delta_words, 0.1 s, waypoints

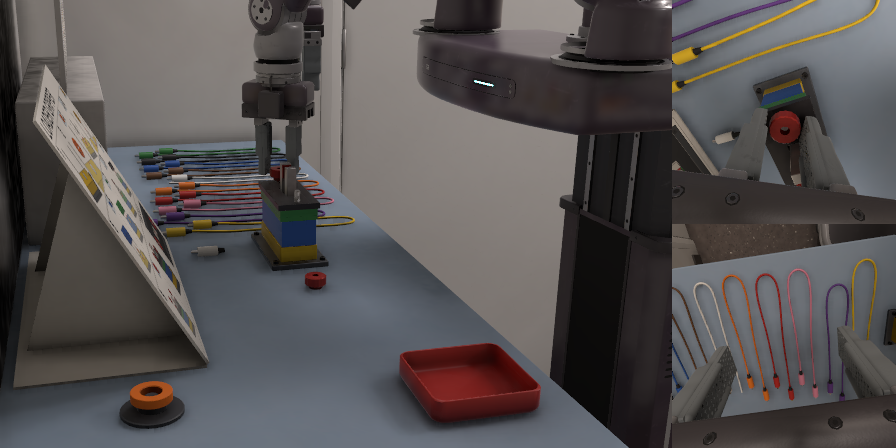R -56 205 1492, 0 100 0, 33 0 -94, 94. L -80 299 1254, 0 100 -1, 97 0 -24, 32. Base. Camera 1264, 0 29 96, 100 -1 0

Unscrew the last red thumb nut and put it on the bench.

R right 0 tipaway 0 L right 0 cw 39 B500501500
